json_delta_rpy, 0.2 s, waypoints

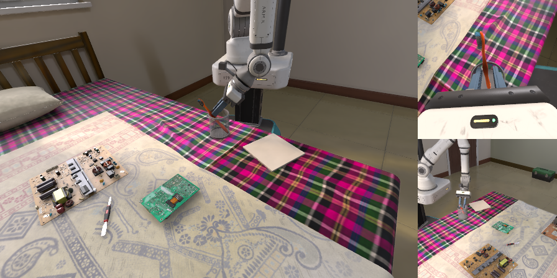R 386 -17 109, 15 -64 -75, -97 -23 0, 25. Camera 994 228 455, -73 -35 -59, -37 92 -8

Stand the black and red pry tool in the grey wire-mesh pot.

{"arm": {"position": {"x": -1.0, "y": 3.5, "z": 5.8}, "rotation": {"roll": 0.2, "pitch": -0.5, "yaw": 0.3}}}
